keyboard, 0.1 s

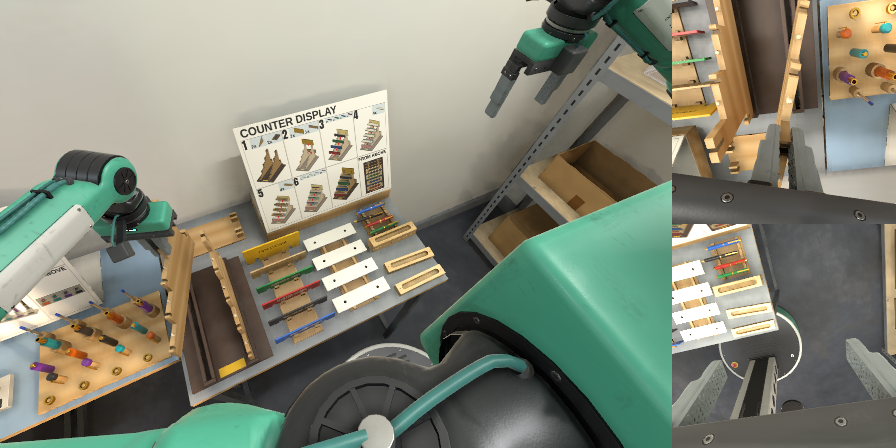R 352 325 493, 0 100 0, 92 0 39, 110. L -322 551 293, 0 100 -1, -99 0 -15, 9. Base. Camera 1580, 4 83 55, 100 -5 0

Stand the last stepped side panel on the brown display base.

L> f13 s15 q5 x9
